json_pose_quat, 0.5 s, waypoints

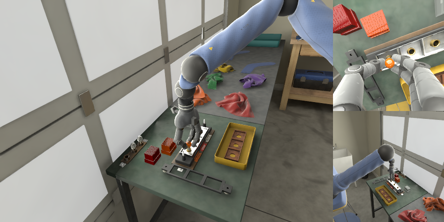R 738 -83 876, 0 -2 -100, -30 -95 2, 14, tips 0 -19 176, 15 18 178, -15 17 178. Base. Camera 373 521 1465, 52 -68 -51, -82 -57 -9
{"arm": {"position": [0.738, -0.083, 0.876], "rotation": [0.009, 0.988, -0.151, 0.002], "gripper": 0.014, "thumb": [0.000, -0.019, 0.176], "index": [0.015, 0.018, 0.178], "middle": [-0.015, 0.017, 0.178]}, "base": [0.000, 0.000, 0.000]}

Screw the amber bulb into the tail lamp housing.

{"arm": {"position": [0.738, -0.083, 0.873], "rotation": [0.008, 0.987, -0.160, 0.002], "gripper": 0.000, "thumb": [0.000, -0.004, 0.169], "index": [0.015, 0.003, 0.172], "middle": [-0.015, 0.006, 0.174]}}
